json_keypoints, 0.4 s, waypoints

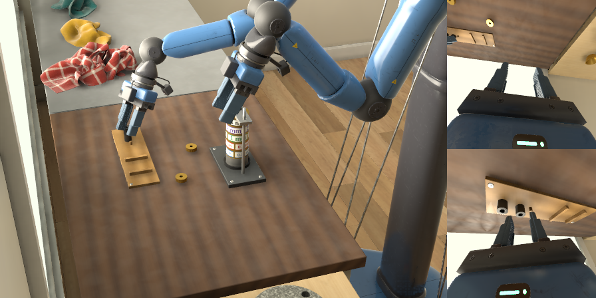R 712 -193 46, 43 25 -87, -50 87 0, 34. L 550 180 285, 46 -3 -89, 6 100 0, 54. Base. Camera 920 1405 1028, -24 -80 -55, -96 29 0
{"right": {"points": [660.5, -223.0, 150.1, 725.8, -216.4, 46.0, 698.5, -169.3, 46.1]}, "left": {"points": [494.7, 183.7, 391.8, 551.7, 217.0, 285.0, 547.5, 143.6, 285.2]}, "base": [0.0, 0.0, 0.000]}

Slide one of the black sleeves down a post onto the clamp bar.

{"right": {"points": [661.5, -222.0, 141.6, 727.0, -215.6, 37.5, 699.7, -168.4, 37.6]}, "left": {"points": [494.9, 183.7, 391.7, 551.8, 217.1, 284.9, 547.6, 143.7, 285.1]}, "base": [-0.2, -0.1, 0.000]}
